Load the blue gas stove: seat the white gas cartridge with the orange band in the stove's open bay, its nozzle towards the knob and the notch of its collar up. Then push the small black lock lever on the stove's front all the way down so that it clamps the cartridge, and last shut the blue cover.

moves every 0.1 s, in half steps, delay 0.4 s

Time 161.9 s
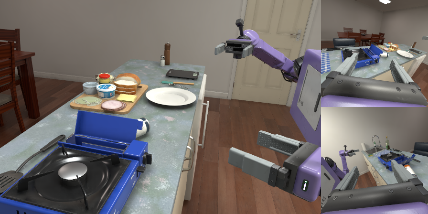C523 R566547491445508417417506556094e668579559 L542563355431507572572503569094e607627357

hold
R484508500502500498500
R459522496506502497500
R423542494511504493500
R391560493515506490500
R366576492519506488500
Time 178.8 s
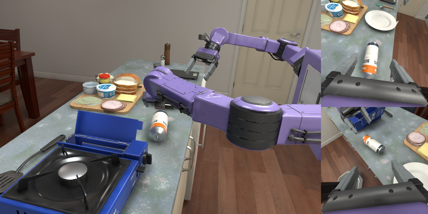C523 R542581527451572451427497569094e651554566 L506595477506564576600500492094e547555364

L504556536465498516500
L502566542460498518496
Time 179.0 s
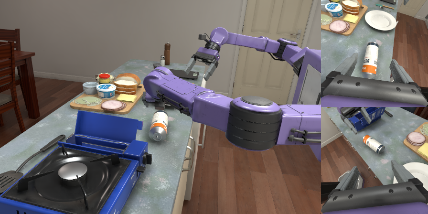C523 R542581527451572451427497569094e651554566 L506596477506564576600500492094e547555364

L500570542460496520500
L500566540464496518500
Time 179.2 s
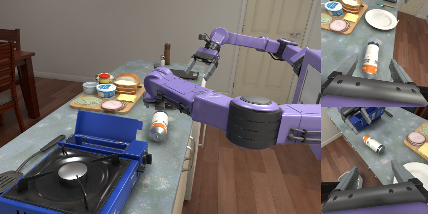C523 R542581527451572451427497569094e651554566 L506597477505566575600501492086e547555364

L498562536473498513500
L497556532485498508500
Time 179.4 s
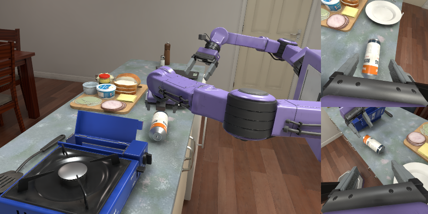C523 R542581527451572451427497569094e651554566 L506602480502574568600504492082e546553369

L497554530492500505500
L497548526
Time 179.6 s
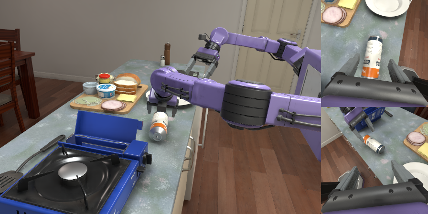C523 R542581527451572451427497569094e651554566 L506608484498581559599509492082e546551377

L498534518
hold
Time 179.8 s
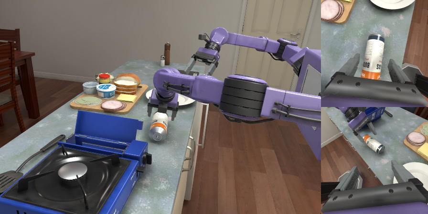C523 R542581527451572451427497569094e651554566 L506613487494585553599512492082e547550384

hold
L500502500500498500460
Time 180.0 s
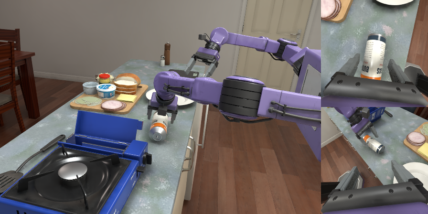C523 R542581527451572451427497569094e651554566 L506616489493586551599512492082e548552388

L500500500500498500460
L500500500500500500460
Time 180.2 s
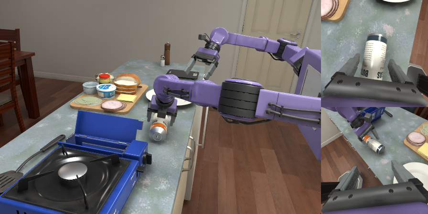C523 R542581527451572451427497569094e651554566 L506620491493586551599513492082e548554391

L500500500500500500490
L500500500500500500490
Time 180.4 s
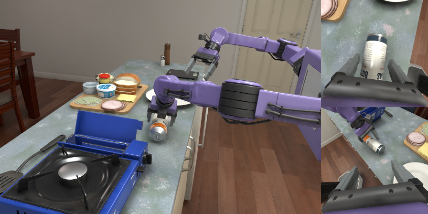C523 R542581527451572451427497569094e651554566 L506620491493586551599513492082e549555392

L500500500500500500490
hold
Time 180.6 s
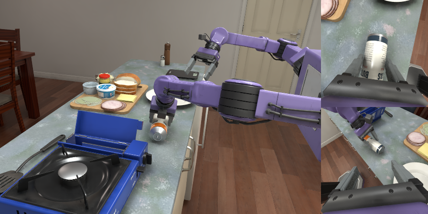C523 R542581527451572451427497569094e651554566 L506620491493586551599513492064e549555392

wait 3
L500474500
L500446500
L498410500
L502388498
L502370498
L500358498
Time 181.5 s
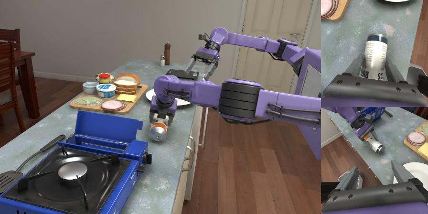C523 R542581527451572451427497569094e651554566 L506620491493586550599513492064e549554392

L491354491502494500500
L480358480506486501500
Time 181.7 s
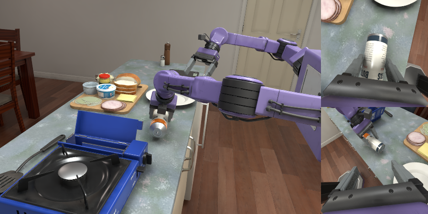C523 R542581527451572451427497569094e651554566 L505616492493586550599513492064e549551391

L455382454510468503500
L433410431517452504500
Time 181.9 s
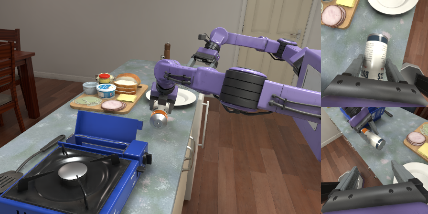C523 R542581527451572451427497569094e651554566 L506604491493586551599513492064e549546390

L410444407521436506500
L397470394523428508500e503472411
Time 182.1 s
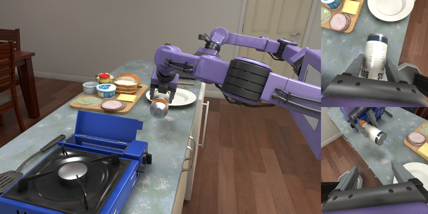C523 R542581527451572451427497569094e651554566 L505592491493586551599513493064e550541390

L392486386523424508500e506476419
L392492385523424508500e509478431
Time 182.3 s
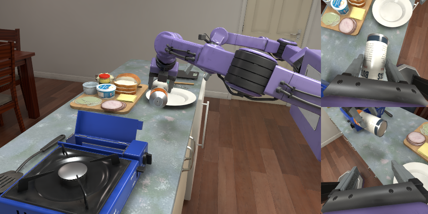C523 R542581528451572451427497569094e651554566 L502582489489585552599514500064e551536387

L392494385523424508500
L393494382525424507500
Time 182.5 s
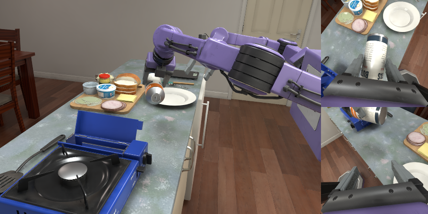C523 R542581527451572451427497569094e651554566 L496576482478582554597515517064e550533380

L391494381525422507500
L393496380525422507500
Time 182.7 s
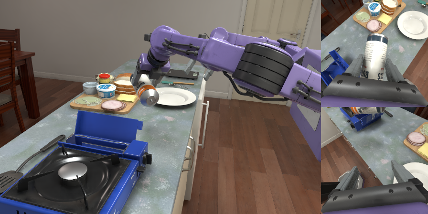C523 R542581527451572451427497569094e651554566 L486575473465578553591515538064e551531373

L400504386523426508500
L413516396521434510500
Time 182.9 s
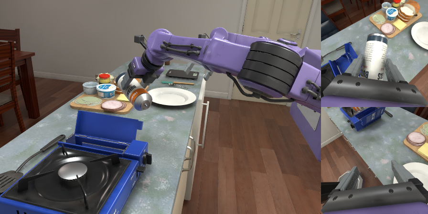C523 R542581527451572451427497569094e651554566 L477575464453573549580514558064e552530368

L436538422517452510500
L461560450513470513500
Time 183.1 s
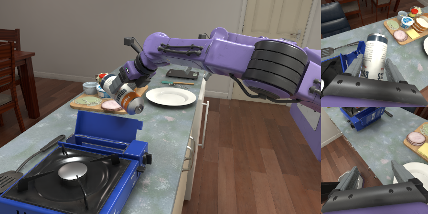C523 R542581527451572451427497569094e651554566 L469574454441569542566510575064e552529365

L481578476509486513500
L495586492505496512500
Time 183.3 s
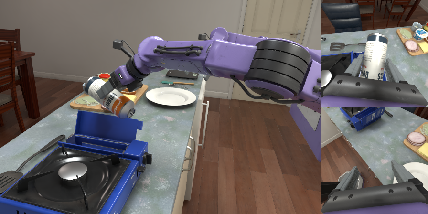C523 R542581527451572451427497569094e651554566 L460575444432565533548506587064e552529364

L502584500503502510500
L506576501503504510500
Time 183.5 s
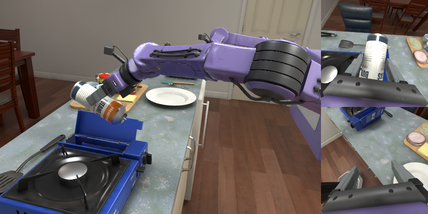C523 R542581527451572451427497569094e651554566 L453577437426562525533502594064e552530364

L506550501
L504526502
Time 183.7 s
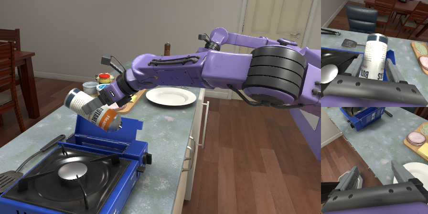C523 R542581527451572451427497569094e651554566 L451581435423559523529500596064e551532363

hold
hold
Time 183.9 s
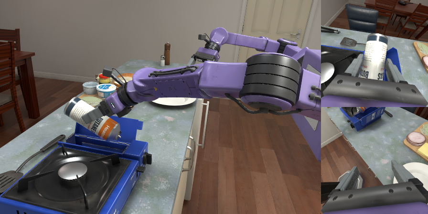C523 R542581527451572451427497569094e651554566 L451590434420556523528500596064e550535363

hold
hold
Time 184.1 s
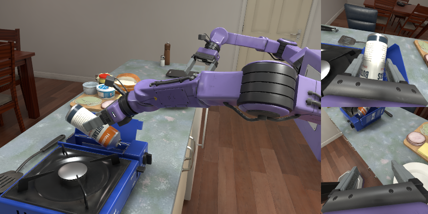C523 R542581527451572451427497569094e651554566 L451596434419554525529500596064e549538362

L502512500
L504526502
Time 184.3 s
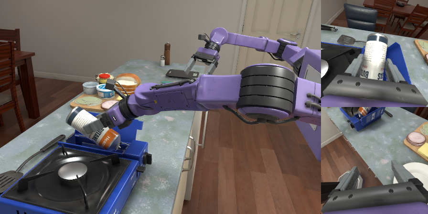C523 R542581527451572451427497569094e651554566 L451597434419553525529500596064e549539362

L506538503
L508542503500502500500
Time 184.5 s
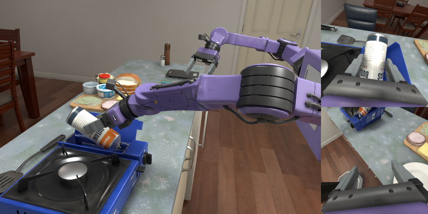C523 R542581527451572451427497569094e651554566 L451597435419553525529500596064e549539362

L510536501500502498500
L514530499497502494500
